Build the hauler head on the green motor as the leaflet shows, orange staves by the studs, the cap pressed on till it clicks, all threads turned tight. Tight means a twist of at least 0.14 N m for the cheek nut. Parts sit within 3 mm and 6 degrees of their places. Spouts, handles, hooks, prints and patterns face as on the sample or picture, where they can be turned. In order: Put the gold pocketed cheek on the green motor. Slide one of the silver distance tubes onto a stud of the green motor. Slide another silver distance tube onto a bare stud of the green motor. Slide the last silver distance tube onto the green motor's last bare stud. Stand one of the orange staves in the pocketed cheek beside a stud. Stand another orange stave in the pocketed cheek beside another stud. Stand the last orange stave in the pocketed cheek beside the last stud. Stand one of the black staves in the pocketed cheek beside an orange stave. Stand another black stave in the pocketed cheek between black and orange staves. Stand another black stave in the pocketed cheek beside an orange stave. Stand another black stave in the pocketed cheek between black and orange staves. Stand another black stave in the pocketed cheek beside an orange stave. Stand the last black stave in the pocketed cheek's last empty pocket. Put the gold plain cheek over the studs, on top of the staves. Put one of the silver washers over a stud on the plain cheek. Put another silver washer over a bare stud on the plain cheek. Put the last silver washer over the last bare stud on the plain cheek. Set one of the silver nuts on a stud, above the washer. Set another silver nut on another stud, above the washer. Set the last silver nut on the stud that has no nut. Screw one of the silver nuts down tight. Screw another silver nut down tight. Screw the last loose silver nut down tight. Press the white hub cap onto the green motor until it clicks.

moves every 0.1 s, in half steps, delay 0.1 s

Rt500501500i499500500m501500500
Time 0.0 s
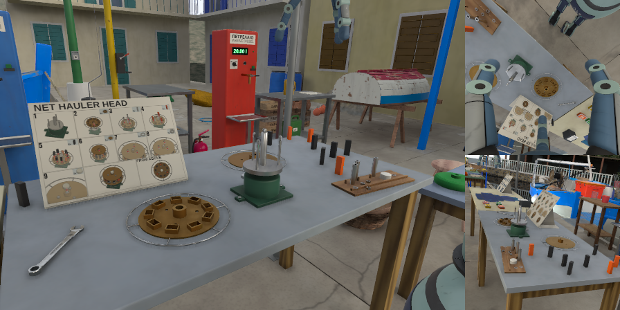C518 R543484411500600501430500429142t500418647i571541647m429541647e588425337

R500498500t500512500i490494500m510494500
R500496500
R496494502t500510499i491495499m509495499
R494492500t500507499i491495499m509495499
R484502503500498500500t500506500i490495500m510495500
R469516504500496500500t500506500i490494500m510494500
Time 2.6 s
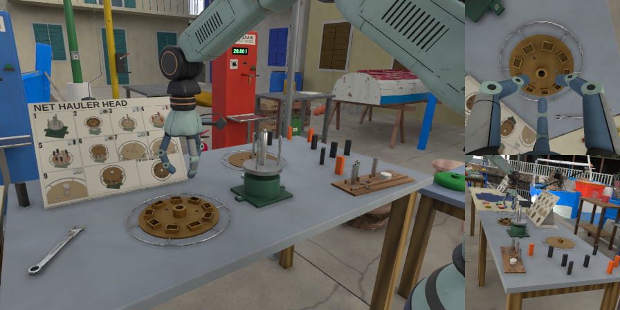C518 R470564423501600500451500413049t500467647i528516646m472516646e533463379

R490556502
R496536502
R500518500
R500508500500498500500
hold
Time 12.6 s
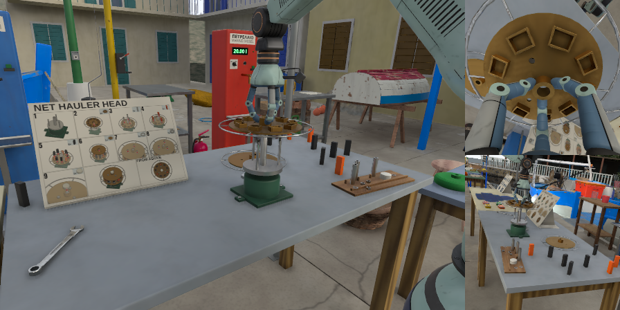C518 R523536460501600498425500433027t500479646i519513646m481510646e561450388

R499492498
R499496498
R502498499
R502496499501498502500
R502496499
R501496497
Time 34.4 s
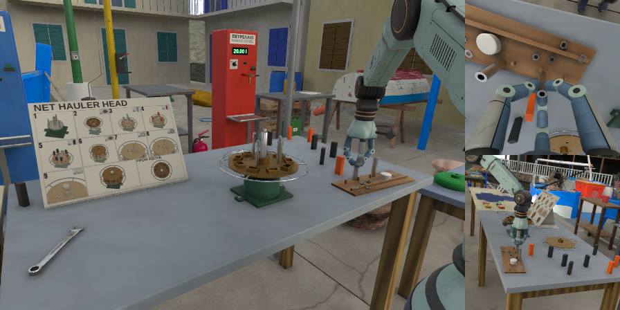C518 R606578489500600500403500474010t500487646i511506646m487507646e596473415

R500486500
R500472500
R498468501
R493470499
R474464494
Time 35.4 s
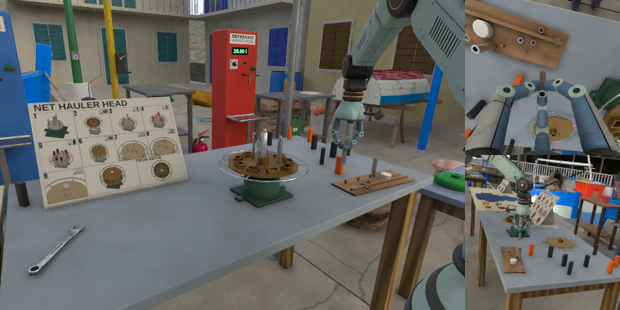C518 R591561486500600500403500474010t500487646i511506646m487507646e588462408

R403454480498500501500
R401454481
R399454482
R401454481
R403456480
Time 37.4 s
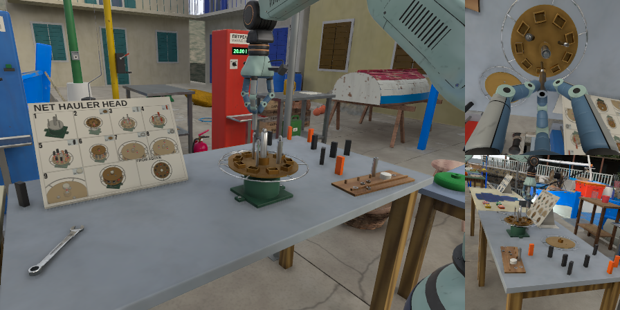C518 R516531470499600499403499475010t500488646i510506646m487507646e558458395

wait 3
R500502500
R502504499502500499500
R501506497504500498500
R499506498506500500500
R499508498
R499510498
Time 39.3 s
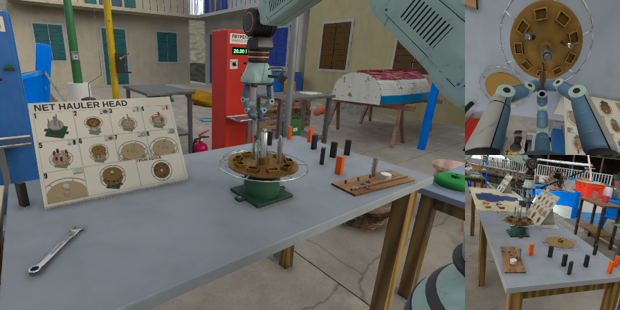C518 R517536470500600502403500475010t500487646i511506646m488507646e558457394

R500548500
R500552500
R500550500
R500542500
R499532498
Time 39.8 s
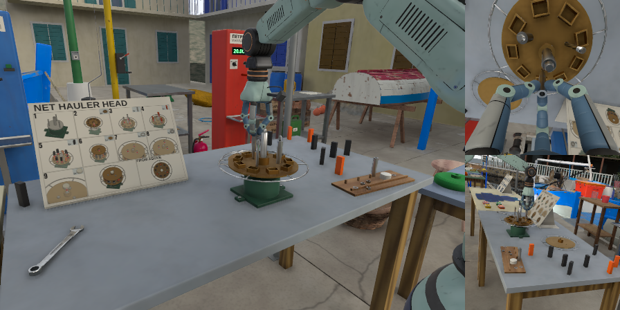C518 R517549470500600502403500475010t500487646i511506646m488507646e556460396

R500522500
R500514500t499507497i492496496m510495495
Rt500502499i497498499m503498499
Rt500499500i501500500m499500500
Rt500497500i503502500m497501500
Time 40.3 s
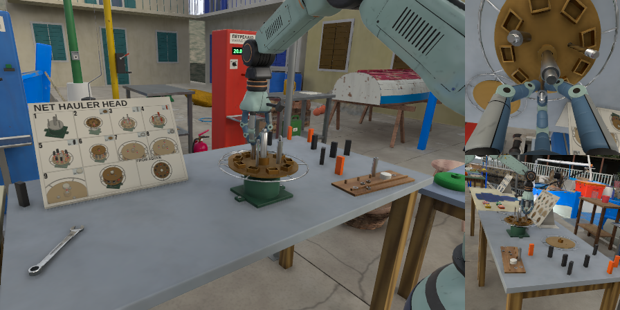C518 R516555470500600502403500475011t500487646i511506646m487507646e556462398

Rt500495500i504503500m496502500
Rt500493500i506504500m495504500
Rt500495500m497502500
Ri503501500
hold
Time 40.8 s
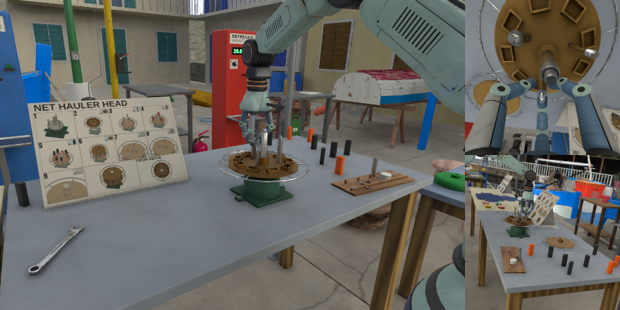C518 R516555470500600502403500475024t500480646i517510646m482510646e555462398

hold
R500486500
R500470500t500499500i501501500m499501500
R500454500
R503444501
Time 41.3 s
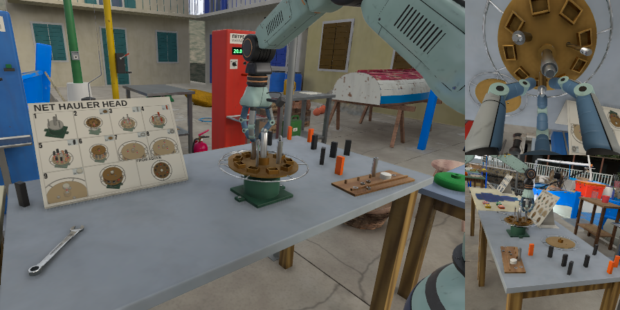C518 R516550470500600502403500475026t500479646i518510646m481510646e556461397

R512448504
R525458507
R542470513
R561482516
R583500522
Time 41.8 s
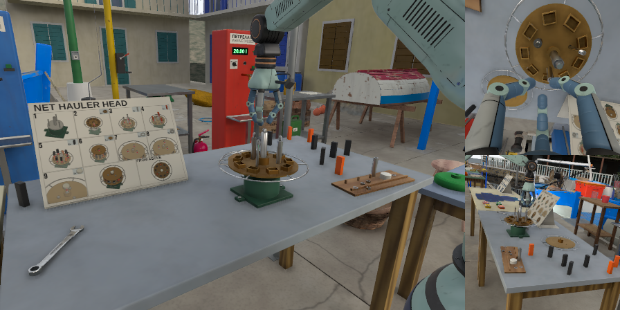C518 R524539472500600502403500475028t500478646i519511646m481511646e560457395

R600514525
R604522526
R604524526497500499500
R602526526
R602526526
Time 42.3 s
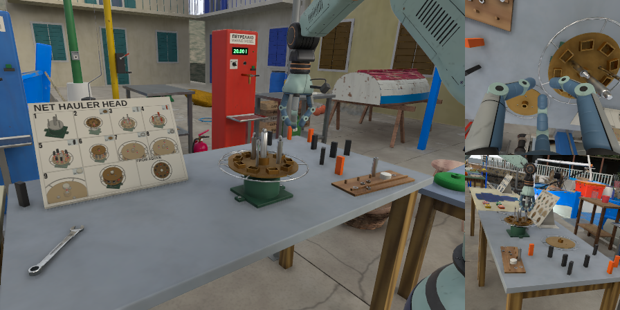C518 R551543479500600501403500475028t500478646i519511646m481511646e570455398

R602526526t500503499i496497498m504498498
R602526526t500500501i500500501m500500501
R602526526t500499501
R602526526i502501501m498501501
R601526525500500500500
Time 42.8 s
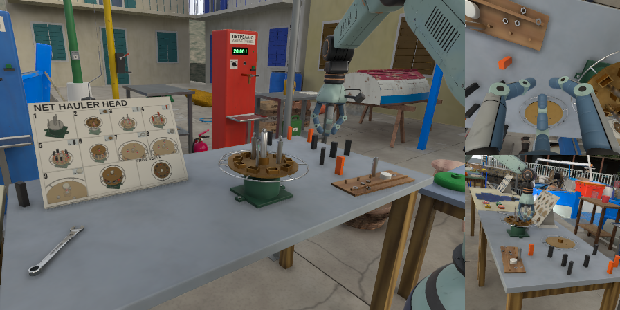C518 R579551487500600501403500474027t500478647i518511647m481511647e582459404

R601526525
R604526526
R602526526
R602526526499500498500
R601528525
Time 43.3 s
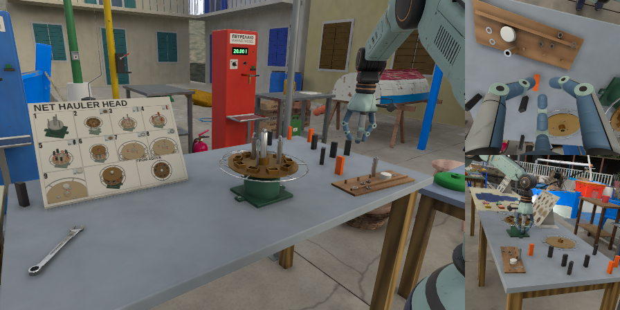C518 R608558494499600500403500474028t500478647i519511646m481511647e595467412

R587532522
R573534519
R541526511
R515514505
R503506501
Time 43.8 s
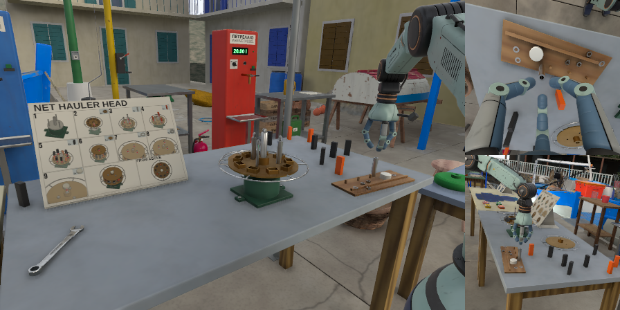C518 R626565499500600500403500474028t500478647i519511646m481511647e607480418

R500504500
hold
hold
R500500500
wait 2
R500516500
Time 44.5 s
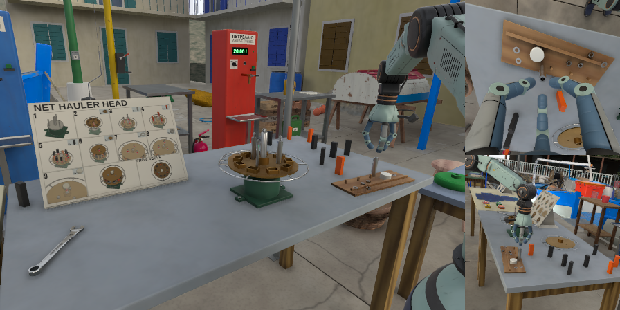C518 R627566499500600500403500474028t500478647i519511646m481511647e607481418

R498532501
R498540501
R500542500
R500534500
R500524500
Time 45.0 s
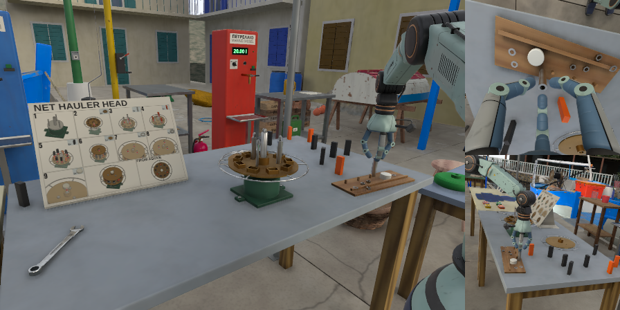C518 R626575500500600500403500474028t500478647i519511646m481511647e607485420

R500514500
hold
hold
Rt500506500i495497500m505497500
Ri491495500m509495500
Rt500506500i496498500m504498500
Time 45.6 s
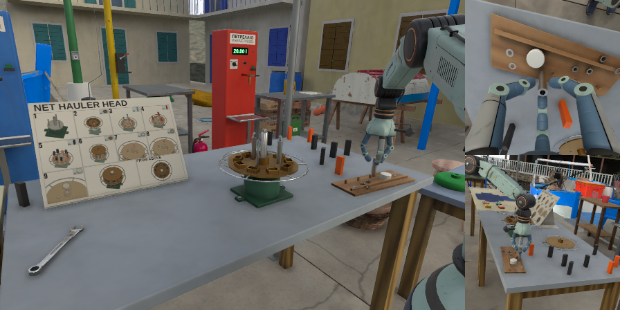C518 R626578500500600500403500474026t500479647i518510647m481511647e608486420

Rt500506500i495497500m505497500
Rt500503499i497498499m503498499
Rt500506497i492495496m508495496
Rt500507496i490494494m510494494
Rt500508496
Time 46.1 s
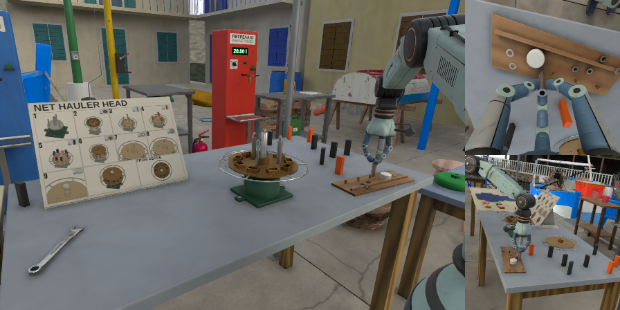C518 R626578500500600500403500474012t500486647i512507647m488507647e608486420

hold
Ri491495495
Ri490494495m510495495
R502496499t500508496i490494494m510494494
R500486500
R500474500
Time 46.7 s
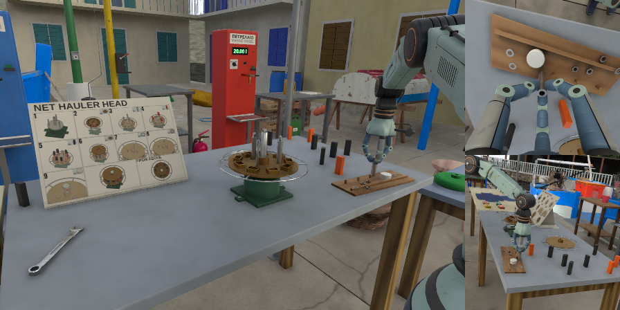C518 R627577500500600500403500474011t500486646i511506646m489507646e608486420

R499472498i489494494
R496474495t500509495i489493493m511493493
R482468488t500510495i488493493m512493493
R467462477
R447458462
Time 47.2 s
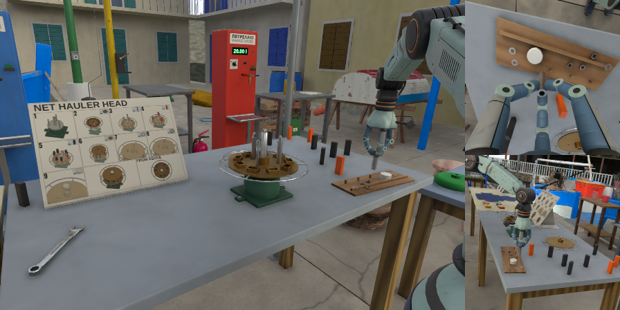C518 R625570498500600500403500474010t500486646i511506646m489506646e606480418

R428458448
R417460442
R416464440
R419466441
R419466441
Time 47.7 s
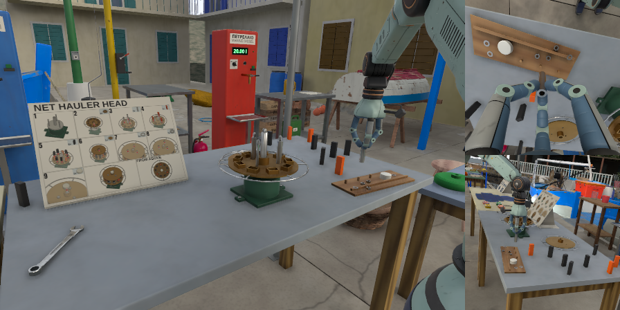C518 R606560484500600501403501474010t500486646i511506646m489506646e595460407

R420466443
R418464443
R418464443
R414464445
R413466448
